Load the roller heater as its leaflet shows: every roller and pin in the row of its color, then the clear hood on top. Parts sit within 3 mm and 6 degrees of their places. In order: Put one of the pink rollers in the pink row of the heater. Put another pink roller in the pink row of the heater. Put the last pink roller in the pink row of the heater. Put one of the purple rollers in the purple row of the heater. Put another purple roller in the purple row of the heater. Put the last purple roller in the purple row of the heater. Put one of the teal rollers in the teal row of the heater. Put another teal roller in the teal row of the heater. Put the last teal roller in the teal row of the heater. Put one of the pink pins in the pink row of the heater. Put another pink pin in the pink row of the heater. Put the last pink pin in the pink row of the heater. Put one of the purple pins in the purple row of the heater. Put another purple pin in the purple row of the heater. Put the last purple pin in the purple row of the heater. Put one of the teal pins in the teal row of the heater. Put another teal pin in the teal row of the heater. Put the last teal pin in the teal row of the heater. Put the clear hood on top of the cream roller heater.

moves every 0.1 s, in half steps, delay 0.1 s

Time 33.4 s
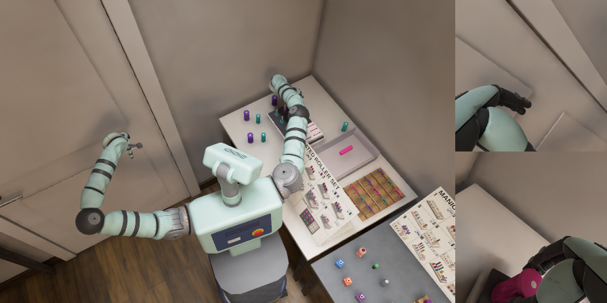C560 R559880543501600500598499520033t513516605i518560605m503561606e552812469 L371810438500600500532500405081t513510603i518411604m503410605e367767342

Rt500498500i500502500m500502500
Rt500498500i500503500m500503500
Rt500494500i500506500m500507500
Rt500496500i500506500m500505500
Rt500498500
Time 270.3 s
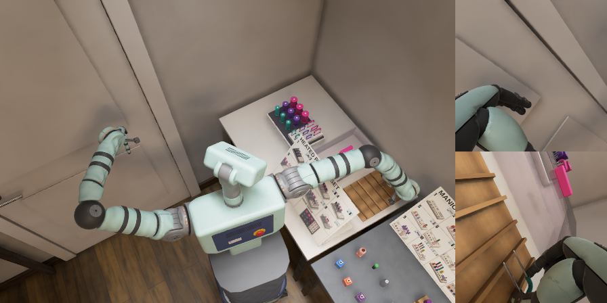C560 R656891424530594519451498587013t513522605i512559605m505536558e610795411 L372800438500600500532500405081t513510603i518411604m503410605e373751342

R426488492499502503500
R424492491
R423496490
R423500490501500502500
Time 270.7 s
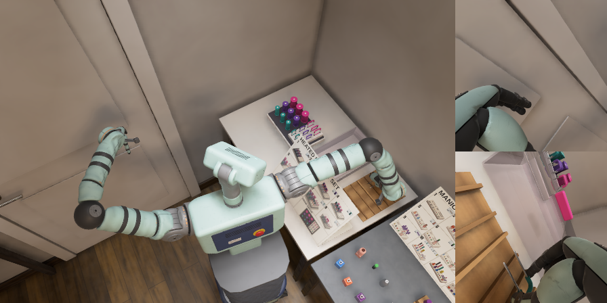C560 R641889422530594518452498588013t513522605i512559605m505536558e608785411 L372800438500600500532500405081t513510603i518411604m503410605e373751342

R425504490500502500500
R431508492
R441512492
R454516494
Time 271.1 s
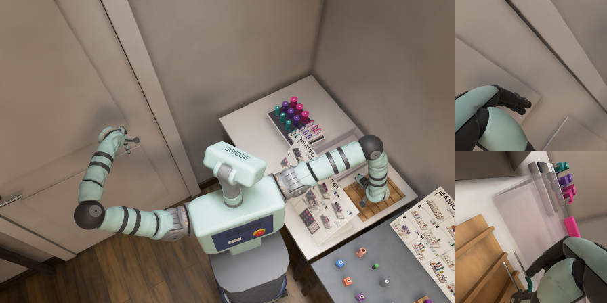C560 R625891421530594518453498588013t513522605i512559605m505536558e607782410 L372800438500600500532500405081t513510603i518411604m503410605e373751342

R473510495
hold
hold
hold
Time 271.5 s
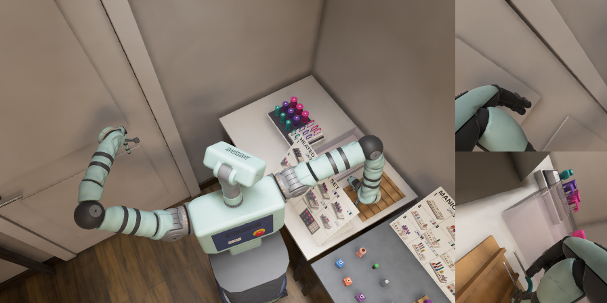C560 R620893420530594518453498588013t513522605i512559605m505536558e608783411 L372800438500600500532500405081t513510603i518411604m503410605e373751342

hold
R491508494502502499500
R484518489504502495500
R487518491
R496512498
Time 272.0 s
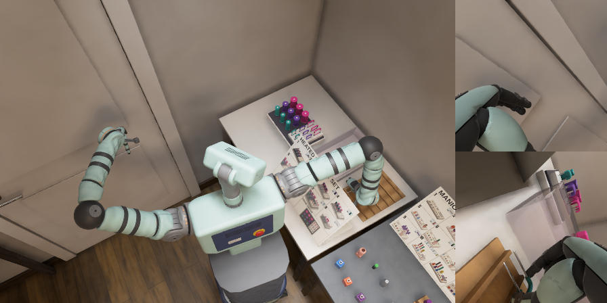C560 R618896419532593519454498589013t513522605i512559605m505536558e608787411 L372800438500600500532500405081t513510603i518411604m503410605e373751342

R499508498
R499504498t500503499i501497499
Rt500501500i500499500
Rt500499500i500501500
